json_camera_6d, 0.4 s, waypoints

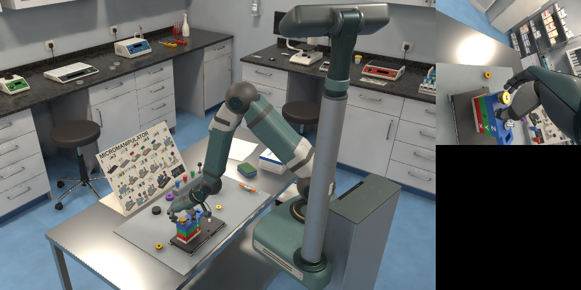R -133 285 1518, 2 69 73, -100 -3 6, 49, tips 15 12 124, 24 76 125, 7 76 125. Base. Camera 1125, 0 -87 -49
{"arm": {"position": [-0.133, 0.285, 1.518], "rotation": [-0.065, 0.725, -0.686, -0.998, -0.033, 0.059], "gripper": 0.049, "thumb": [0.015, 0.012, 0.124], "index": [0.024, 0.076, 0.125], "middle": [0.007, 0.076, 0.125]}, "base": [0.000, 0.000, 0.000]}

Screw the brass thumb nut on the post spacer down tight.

{"arm": {"position": [-0.133, 0.286, 1.518], "rotation": [-0.062, 0.725, -0.685, -0.998, -0.030, 0.058], "gripper": 0.041, "thumb": [0.015, 0.018, 0.124], "index": [0.024, 0.073, 0.125], "middle": [0.006, 0.074, 0.125]}, "base": [0.000, 0.000, 0.000]}
